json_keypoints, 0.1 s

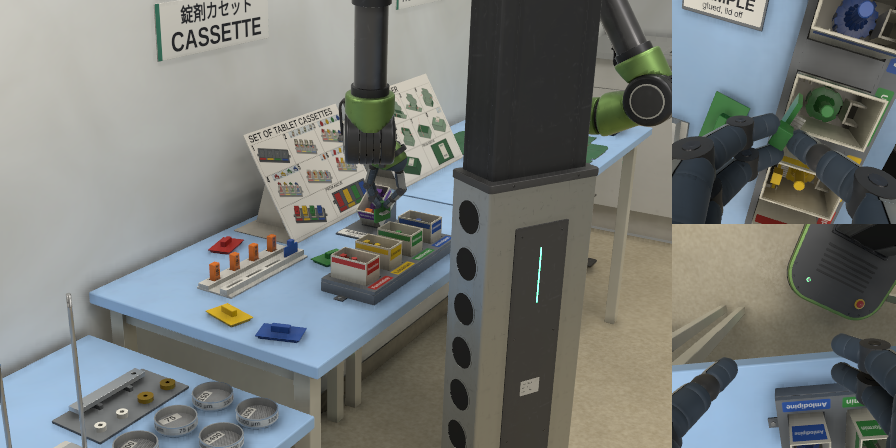R 222 -229 153, 0 1 -100, -49 87 1, 68, tips 0 -43 145, 12 42 147, -12 42 147. L 374 14 150, 14 1 -99, -76 -64 -11, 3, tips 0 10 145, 12 -12 147, -12 -7 146. Base. Camera -1414 1069 860, 83 -43 -35, -46 -89 0
{"right": {"points": [222.2, -230.4, 273.2, 243.3, -267.5, 152.8, 200.4, -191.1, 153.6], "thumb": [0.0, -42.8, 145.3], "index": [11.5, 42.0, 146.7], "middle": [-11.5, 41.9, 146.7]}, "left": {"points": [357.5, 12.8, 268.5, 365.2, 7.0, 148.3, 382.3, 21.5, 150.8], "thumb": [0.0, 10.4, 145.3], "index": [11.5, -11.6, 147.0], "middle": [-11.5, -6.9, 146.1]}, "base": [0.0, 0.0, 0.000]}

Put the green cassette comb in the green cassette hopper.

{"right": {"points": [222.2, -230.4, 273.3, 243.5, -267.7, 152.9, 200.3, -191.0, 153.7], "thumb": [0.0, -42.7, 145.3], "index": [11.5, 42.2, 146.7], "middle": [-11.5, 42.2, 146.7]}, "left": {"points": [365.5, -9.2, 264.2, 366.0, -9.5, 143.8, 379.3, 5.4, 145.5], "thumb": [0.0, 5.3, 143.3], "index": [11.5, -5.1, 145.2], "middle": [-11.5, -5.6, 145.2]}, "base": [0.0, 0.1, 0.000]}
